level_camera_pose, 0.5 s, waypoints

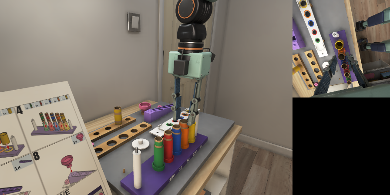R 111 206 446, -2 100 1, 75 2 -66, 36. Base. Camera 345, 0 32 95, 100 1 0
R528551362498600501575502434036 B500500500

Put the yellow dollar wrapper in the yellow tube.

R506544377499600501575501434043
